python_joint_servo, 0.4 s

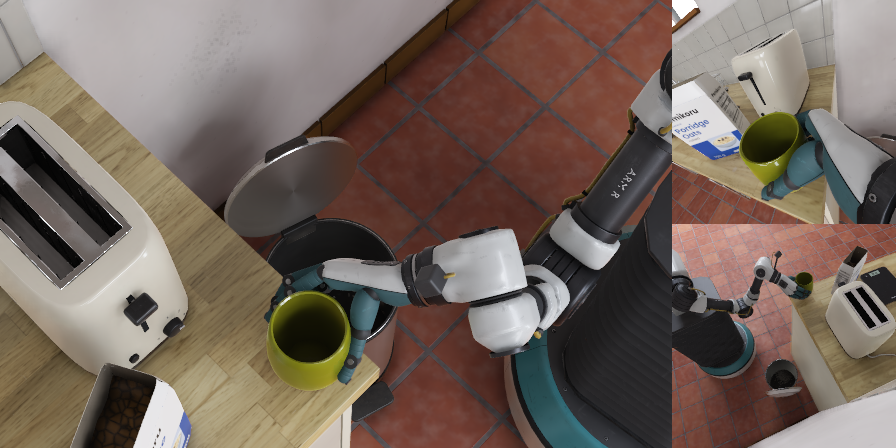R joints 48 3 111 -38 -95 89, 592 -358 1029, 82 -6 -57, -6 -100 1, 91, tips 15 -10 123, 21 96 126, 4 95 126, -12 94 123, -28 90 109. Torso joints 216. Camera 876 -88 2236, -31 -25 -91, -63 78 0
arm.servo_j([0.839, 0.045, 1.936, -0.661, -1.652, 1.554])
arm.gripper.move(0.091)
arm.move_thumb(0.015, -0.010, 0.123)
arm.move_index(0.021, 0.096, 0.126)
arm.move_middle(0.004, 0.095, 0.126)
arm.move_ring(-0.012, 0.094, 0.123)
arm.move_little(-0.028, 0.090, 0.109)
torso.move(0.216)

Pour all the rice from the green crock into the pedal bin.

arm.servo_j([0.781, 0.049, 1.935, -0.640, -1.601, 1.603])
arm.gripper.move(0.076)
arm.move_thumb(0.014, 0.021, 0.127)
arm.move_index(0.021, 0.081, 0.128)
arm.move_middle(0.004, 0.076, 0.124)
arm.move_ring(-0.012, 0.087, 0.123)
arm.move_little(-0.028, 0.091, 0.109)
